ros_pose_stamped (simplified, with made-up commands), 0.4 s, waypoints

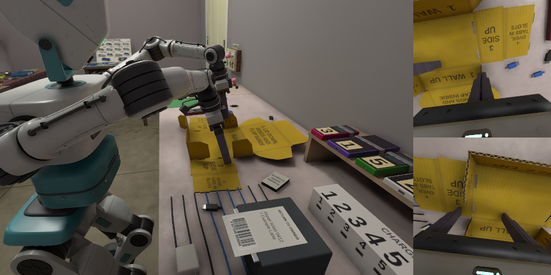R 526 7 18, 27 0 -96, 1 100 0, 120. L 570 212 66, 20 0 -98, 1 100 1, 2. Camera 405 -637 405, 8 89 -46, 100 -10 -1
right_pose: {position: {x: 0.5263, y: 0.0071, z: 0.0177}, orientation: {x: 0.004, y: 0.991, z: 0.000, w: 0.137}}
right_gripper: {position: 0.1200}
left_pose: {position: {x: 0.5701, y: 0.2115, z: 0.0661}, orientation: {x: 0.004, y: 0.995, z: 0.002, w: 0.099}}
left_gripper: {position: 0.0022}

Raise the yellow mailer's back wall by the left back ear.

right_pose: {position: {x: 0.5268, y: 0.0069, z: -0.0062}, orientation: {x: 0.007, y: 0.991, z: -0.002, w: 0.131}}
right_gripper: {position: 0.1204}
left_pose: {position: {x: 0.5463, y: 0.2121, z: 0.0655}, orientation: {x: 0.006, y: 0.974, z: 0.003, w: 0.225}}
left_gripper: {position: 0.0036}
